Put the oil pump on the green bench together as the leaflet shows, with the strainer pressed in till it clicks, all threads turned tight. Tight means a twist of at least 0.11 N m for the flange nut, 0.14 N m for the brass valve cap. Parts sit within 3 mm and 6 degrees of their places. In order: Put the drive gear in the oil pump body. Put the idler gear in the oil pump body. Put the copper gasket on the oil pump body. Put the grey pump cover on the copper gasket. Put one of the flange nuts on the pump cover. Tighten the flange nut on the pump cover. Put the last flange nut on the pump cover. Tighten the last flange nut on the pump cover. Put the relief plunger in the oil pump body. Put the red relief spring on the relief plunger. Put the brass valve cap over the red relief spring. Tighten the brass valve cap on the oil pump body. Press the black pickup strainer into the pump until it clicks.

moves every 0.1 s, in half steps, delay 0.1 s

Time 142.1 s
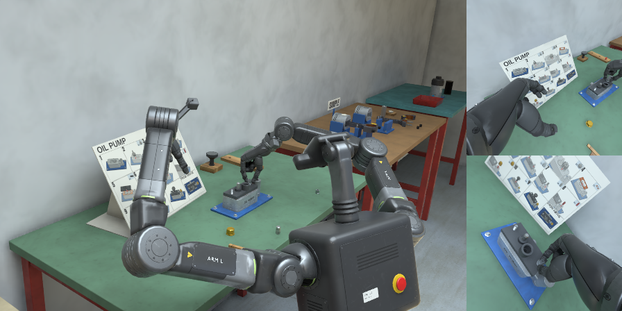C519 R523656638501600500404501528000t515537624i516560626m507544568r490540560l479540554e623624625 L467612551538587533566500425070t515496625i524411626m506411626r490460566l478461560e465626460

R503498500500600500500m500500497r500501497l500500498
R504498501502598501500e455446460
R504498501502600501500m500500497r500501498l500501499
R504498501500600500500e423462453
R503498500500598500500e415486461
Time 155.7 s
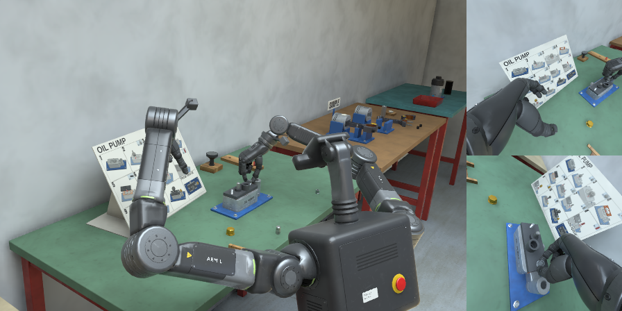C519 R523657639501600500402501480001t515535624i517558626m506543571r490540563l479539557e617631627 L466612551538587533566500425070t515496625i524411626m506411626r490460566l478461560e465626460

R504498498502602501500m500500497r500500497l501501498e522438476
R504498498502602501500
R503496500500602500500m500500497r500500497l500500498e473434461
R503496500500602500500m500500497l500500498
R504496498502602501500
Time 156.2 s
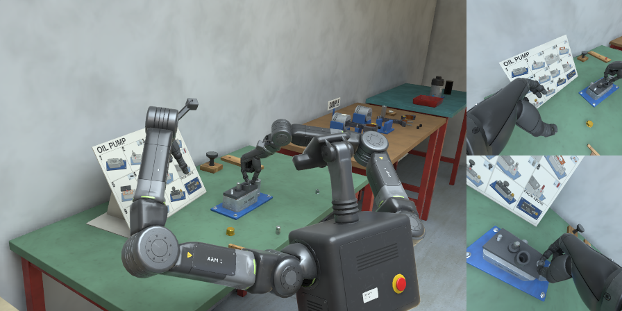C519 R523657639501600499424501565001t515535624i516558626m506544567r491540559l479540554e621615620 L466612551538587533566500425070t515496625i524411626m506411626r490460566l478461560e465626460

R503498500503602500500i502487496m500500497r499501498l500501498e423460453
R503498500501600498500
R503496500501594498500
R501498498500560500500m500501499r500502499l500501499e440496470
R503498500500524500500
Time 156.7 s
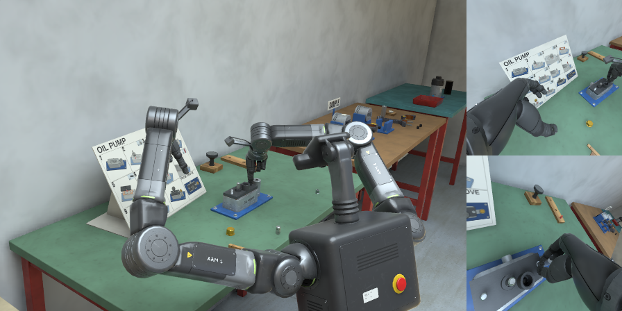C519 R523657638500600499504501600001t514534625i516557626m506544563r490541557l479541552e603606609 L466612551538587533566500425070t515496625i524411626m506411626r490460566l478461560e465626460

hold
R503498500
Rt503510497i502491497
R501498498500498500500t501503499i501497499
R503496500500496500500t500499500i500501500
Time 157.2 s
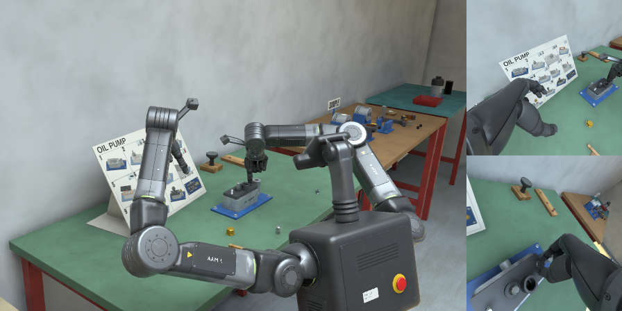C519 R523657638500600499514501599002t514534625i516557626m506545563r490543556l478542551e600606607 L467612551538587533566500425070t515496625i524411626m506411626r490460566l478461560e465626460

R503496500500490500500t500499500i499501500
R503494500500480500500t500498500i499502500
R503492500500448500500t500498500i499502500
R503492500500418500500t500495500i499506500m500500502r500499501l500499501
R504496501499402502500t501497500r500497503e579524544
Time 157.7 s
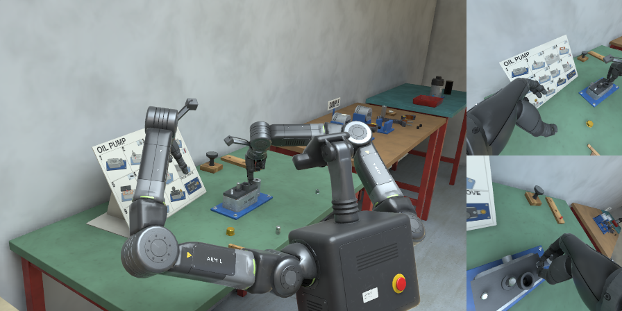C519 R523656638501600499487501599006t514531625i515560626m506545563r490543556l478542551e604606610 L466612551538587533566500425070t515496625i524411626m506411626r490460566l478461560e465626460

R503498500499398502500m500499507r500498506l501498505
R501498498499398502500m500499504r500499504l500499504
R501498498499398502500m500499507r500500503e544558541
R503498500500400503500m500500505r500500502l501498503
R503498500500400503500m500500505r500500502l501499503
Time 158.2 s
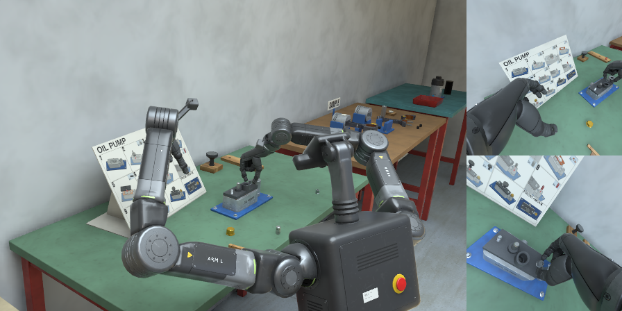C519 R523656638501600500414501551011t515528625i515565626m507543570r490540562l478540556e621616621 L466612551538587533566500425070t515496625i524411626m506411626r490460566l478461560e465626460

R502498501499398502500r500500502
R500502500500398500500r500500502e455552515
R501504498500398500500r500500502l500500501
R501502498499406502500r500500502l500500501
R503504500499438502500
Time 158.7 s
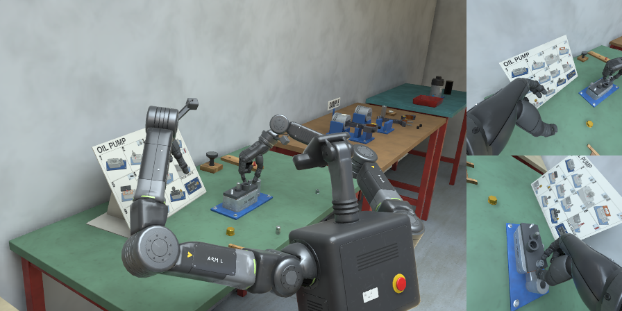C519 R523656638501600500407501464011t515528625i515565626m507543574r490540565l479539559e615630626 L467612551538587533566500425070t515496625i524411626m506411626r490460566l478461560e465626460

hold
hold
hold
R503498500500500500500
R501498498
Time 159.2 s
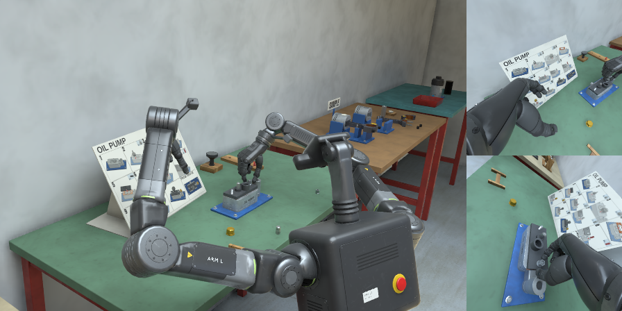C519 R523657639500600500415500447011t515528625i515565626m507543574r490540566l479539559e609633626 L467612551538587533566500425070t515496625i524411626m506411626r490460566l478461560e465626460

Rt500506500i501492500
R504496498
Rt500506499i501492499
R503496500500502500500t501506499i501494499
Rt500503500i500497499
